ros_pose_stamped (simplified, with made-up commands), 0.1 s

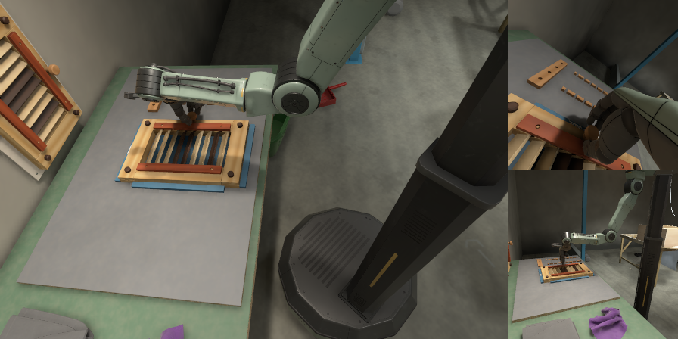R 579 197 76, 1 -2 -100, 53 -85 2, 29, tips 18 32 148, 31 80 150, 7 79 149, -13 52 68. Base. Camera -122 488 746, 48 -34 -81, -68 -72 -10
pose: {position: {x: 0.5789, y: 0.1975, z: 0.0763}, orientation: {x: 0.961, y: 0.275, z: 0.000, w: 0.012}}
gripper: {position: 0.0286}
thumb: {thumb_x: 0.0176, thumb_y: 0.0315, thumb_z: 0.1482}
index: {index_x: 0.0306, index_y: 0.0797, index_z: 0.1496}
middle: {middle_x: 0.0071, middle_y: 0.0787, middle_z: 0.1492}
ring: {ring_x: -0.0133, ring_y: 0.0519, ring_z: 0.0677}
base: {forward: 0.0000, left: 0.0000, turn_left: 0.000}

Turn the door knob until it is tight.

pose: {position: {x: 0.5784, y: 0.1969, z: 0.0756}, orientation: {x: 0.897, y: 0.441, z: 0.007, w: 0.013}}
gripper: {position: 0.0312}
thumb: {thumb_x: 0.0177, thumb_y: 0.0311, thumb_z: 0.1482}
index: {index_x: 0.0308, index_y: 0.0818, index_z: 0.1492}
middle: {middle_x: 0.0077, middle_y: 0.0814, middle_z: 0.1489}
ring: {ring_x: -0.0133, ring_y: 0.0510, ring_z: 0.0702}
